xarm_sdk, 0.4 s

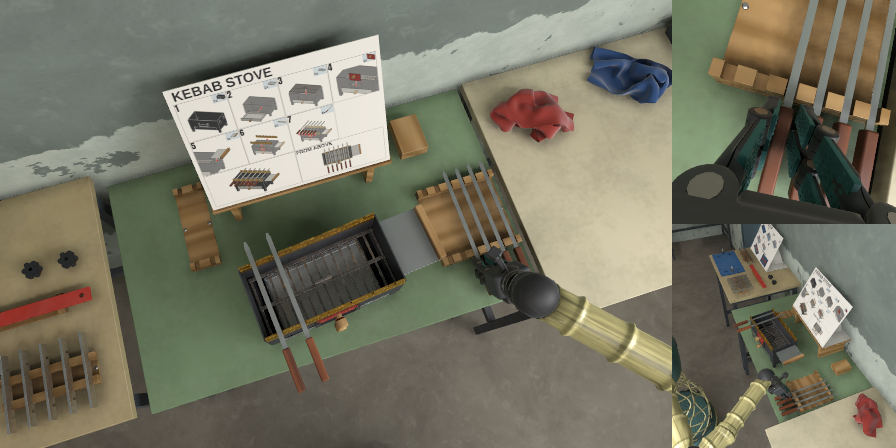R 615 -532 41, 44 -6 -89, -14 -99 0, 20. Base. Camera 540 -104 1221, 26 -13 -96, -43 -90 0
arm.set_servo_cartesian([615.1, -532.4, 40.6, 179.9, -26.6, -8.2])
arm.set_gripper_position(148)
base.move(0.0, 0.0, 0.0)

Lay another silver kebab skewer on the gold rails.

arm.set_servo_cartesian([615.6, -532.1, 41.0, 179.8, -27.0, -8.2])
arm.set_gripper_position(0)
